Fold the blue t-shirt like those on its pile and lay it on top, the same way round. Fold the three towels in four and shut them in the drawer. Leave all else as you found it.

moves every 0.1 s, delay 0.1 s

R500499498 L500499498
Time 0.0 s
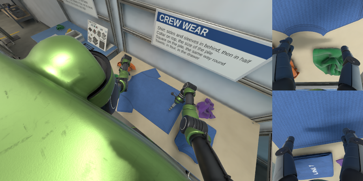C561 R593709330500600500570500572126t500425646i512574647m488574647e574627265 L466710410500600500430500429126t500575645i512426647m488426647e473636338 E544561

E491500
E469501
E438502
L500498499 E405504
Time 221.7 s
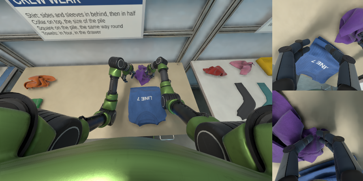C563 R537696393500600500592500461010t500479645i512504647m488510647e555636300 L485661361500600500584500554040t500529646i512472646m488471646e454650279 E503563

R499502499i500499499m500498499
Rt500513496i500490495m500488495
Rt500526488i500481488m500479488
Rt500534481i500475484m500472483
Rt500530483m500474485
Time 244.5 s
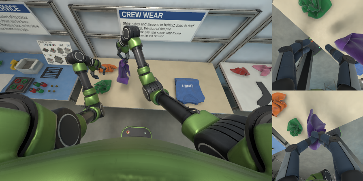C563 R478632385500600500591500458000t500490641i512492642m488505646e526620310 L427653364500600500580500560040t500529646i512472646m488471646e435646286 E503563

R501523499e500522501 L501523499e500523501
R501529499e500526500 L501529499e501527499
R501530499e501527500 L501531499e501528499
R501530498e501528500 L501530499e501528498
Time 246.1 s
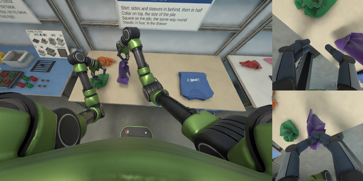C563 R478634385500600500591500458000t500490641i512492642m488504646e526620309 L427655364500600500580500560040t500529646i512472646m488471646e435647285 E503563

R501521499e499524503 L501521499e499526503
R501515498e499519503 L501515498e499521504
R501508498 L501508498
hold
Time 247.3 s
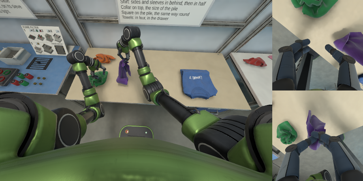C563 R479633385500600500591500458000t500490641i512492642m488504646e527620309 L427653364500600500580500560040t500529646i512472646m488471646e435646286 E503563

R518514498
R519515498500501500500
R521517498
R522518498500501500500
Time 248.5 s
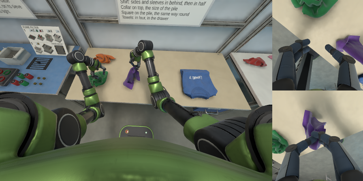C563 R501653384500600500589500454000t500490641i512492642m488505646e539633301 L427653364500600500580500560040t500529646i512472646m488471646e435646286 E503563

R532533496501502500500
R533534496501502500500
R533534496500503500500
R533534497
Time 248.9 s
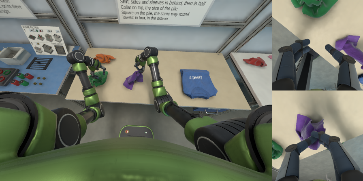C563 R511664383500600500588500452000t500490641i512492642m488505646e545638296 L427653364500600500580500560040t500529646i512472646m488471646e435646286 E503563

R533533497500502500500
R533532497500502500500
R533531496501502500500
R533529496
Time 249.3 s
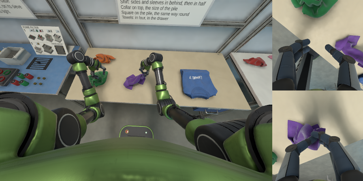C563 R522675383500600500586500450000t500490641i512492642m488505646e550641291 L427653364500600500580500560040t500529646i512472646m488471646e434646286 E503563

R532528496500501500500
R532527497500501500500t500523487
R531526497500501500500
R530524497
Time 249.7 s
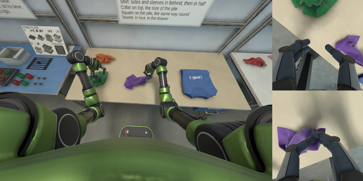C563 R532685382500600500586500448000t500490641i512492642m488505646e554644288 L427653364500600500580500560040t500529646i512472646m488471646e434646286 E503563

R529523497501501500500
R528522497
R528521497500502500500
R526519498
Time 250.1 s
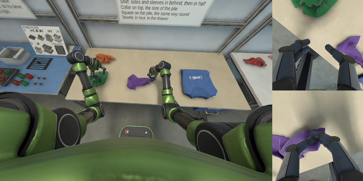C563 R542693381500600500585500448000t500490641i512492642m488505646e557645286 L427653364500600500580500560040t500529646i512472646m488471646e434646286 E503563

R525518498
R523517497
R522515497
R519513497
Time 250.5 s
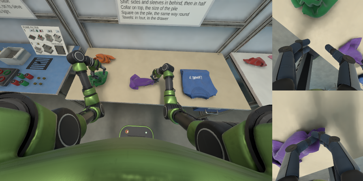C563 R550699381500600500584500446000t500490641i512492642m488505646e560645285 L427653364500600500580500560040t500529646i512472646m488471646e434646286 E503563

R513508498
R507504499
hold
hold
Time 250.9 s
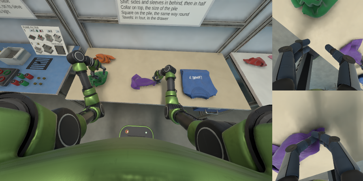C563 R555703381500600500584500446000t500490641i512492642m488505646e561645285 L427653364500600500580500560040t500529646i512472646m488471646e434646286 E503563

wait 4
R499499500
hold
hold
R500500499500501500500
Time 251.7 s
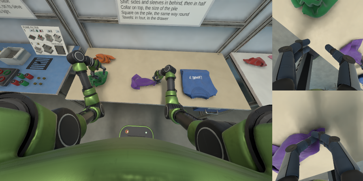C563 R555703381500600500584500446000t500490641i512492642m488505646e561645285 L427653364500600500580500560040t500529646i512472646m488471646e434646286 E503563

hold
hold
L510503504501498500500t500499500
L521507510501496500500t500496499i500503500m500503500
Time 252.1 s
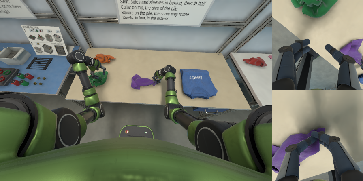C563 R555703381500600500584500446000t500490641i512492642m488505646e561645285 L427653364500600500580500560040t500529646i512472646m488471646e434646286 E503563

L531510515500494500500t500499500i500501500m500502500
R501499499 L536512518500493500500m500501500
L540514519500492500500
L542516520501492500500
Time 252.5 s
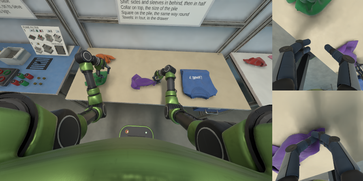C563 R555703381500600500584500446000t500490641i512492642m488505646e561645285 L436657369500600500576500565037t500528645i512473646m488473646e438647286 E503563

L544517521501492500500
L545519522501491500500
L546520523501491500500
L546521524501490500500
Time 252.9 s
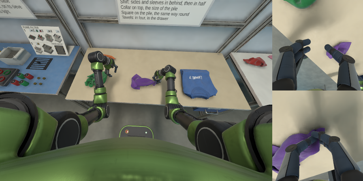C563 R555703381500600500584500446000t500490641i512492642m488505646e561645285 L451663377500600500569500572038t500528646i512473646m488473646e443647287 E503563

L546522523501490500500
L546523523501490500500
L546524522501490500500
L545524521501490500500
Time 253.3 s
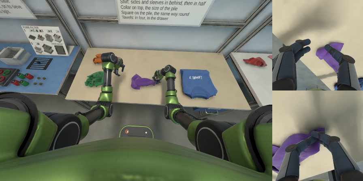C563 R555703381500600500584500446000t500490641i512492642m488505646e561645285 L466671385500600500560500580038t500528646i512473646m488473646e449645290 E503563

L543524520501491500500
L540524519501492499500
L538525518501494499500
L536524517501494500500
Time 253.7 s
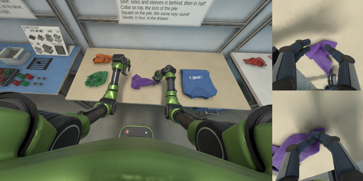C563 R555703381500600500584500446000t500490641i512492642m488505646e561645285 L480679392500600500552500586038t500528646i512473646m488473646e454643294 E503563

L533524515500495500500
L530523514501495500500
L527522513501495500500
L525521511501496500500
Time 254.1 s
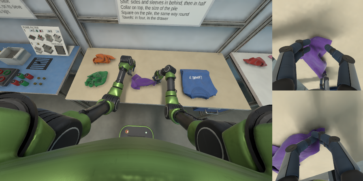C563 R555703381500600500584500446000t500490641i512492642m488505646e561645285 L491687398500600500546500589038t500528646i512473646m488473646e459640298 E503563

L522519510501496500500
L519516508500497499500
L513510505
hold
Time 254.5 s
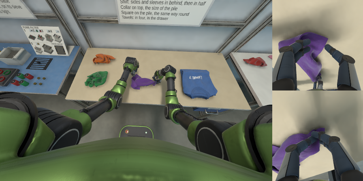C563 R555703381500600500584500446000t500490641i512492642m488505646e561645285 L498694401500600500542500591038t500528646i512473646m488473646e463636302 E503563

L502501500501499500500
hold
hold
hold
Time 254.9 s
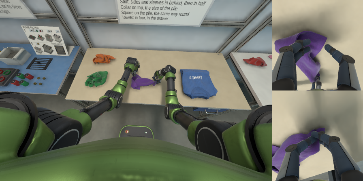C563 R555703381500600500584500446000t500490641i512492642m488505646e561645285 L499695402500600500542500591038t500528646i512473646m488473646e464635303 E503563

L499504499500501500500
L499508498500502500500
L498513498500503500500
L498515497500503500500
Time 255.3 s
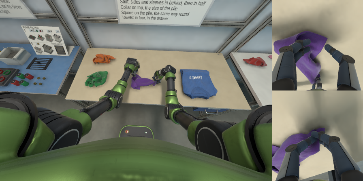C563 R555703381500600500584500446000t500490641i512492642m488505646e561645285 L499696401500600500543500590038t500528646i512473646m488473646e464635303 E503563

L498517497500503500500
L498518497500503500500
L498516498500503500500
L499514498500503500500
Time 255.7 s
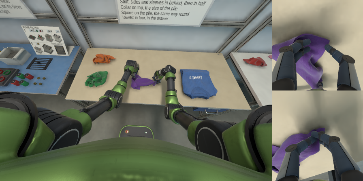C563 R555703381500600500584500446000t500490641i512492642m488505646e561645285 L499702401500600500546500589038t500528646i512473646m488473646e464635303 E503563

L499509498
hold
hold
hold
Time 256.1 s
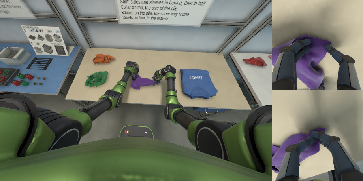C563 R555703381500600500584500446000t500490641i512492642m488505646e561645285 L499705401500600500548500588038t500528646i512473646m488473646e464635304 E503563

hold
hold
hold
L499499499
L498499499
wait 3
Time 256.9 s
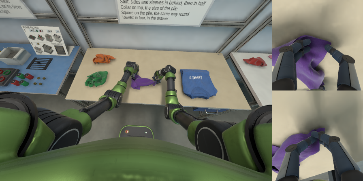C563 R555703381500600500584500446000t500490641i512492642m488505646e561645285 L498705401500600500548500588038t500528646i512473646m488473646e464635303 E503563

hold
L500500499
L500502499
L500503499
L500503499
L500503499
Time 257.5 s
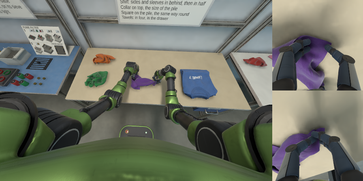C563 R555703381500600500584500446000t500490641i512492642m488505646e561645285 L498706401500600500548500588038t500528646i512473646m488473646e464635304 E503563

L499503499
hold
hold
Lt500501500
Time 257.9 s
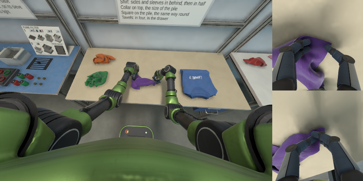C563 R555703381500600500584500446000t500490641i512492642m488505646e561645285 L498707401500600500548500588038t500528646i512473646m488473646e464635304 E503563

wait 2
Lt500495500i500505500m500505500
hold
L499503499
Lt500495500i500504500m500504500
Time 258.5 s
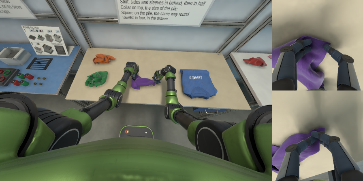C563 R555703381500600500584500446000t500490641i512492642m488505646e561645285 L498707401500600500548500588031t500524645i512476646m488476646e464635304 E503563

Lt500495500i500504500m500504500
Li500504500m500504500
Lt500495500i500504500m500504500
Lt500496500i500504500m500504500
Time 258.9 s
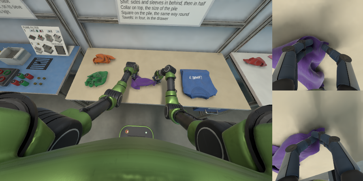C563 R555703381500600500584500446000t500490641i512492642m488505646e561645285 L498707401500600500548500588022t500519645i512480646m488480646e464635305 E503563

Lt500496500
Lt500496501i500504501m500503501
Lt500496501m500503501
Lt500495500i500504500m500504500
